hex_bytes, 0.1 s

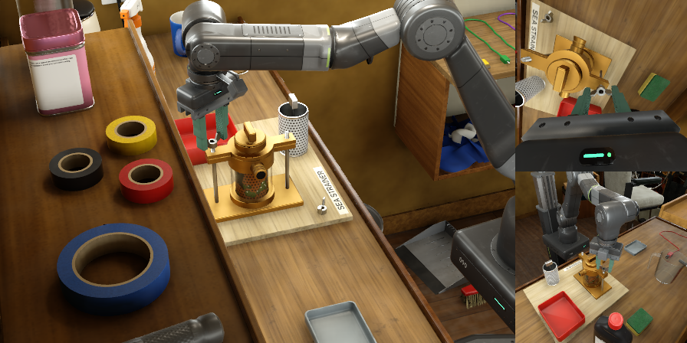R -108 883 1306, 0 100 1, -72 0 -70, 38. Base. Camera 1959, -2 59 80, 100 3 0

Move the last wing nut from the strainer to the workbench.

8497E8784805803890FFF800800800
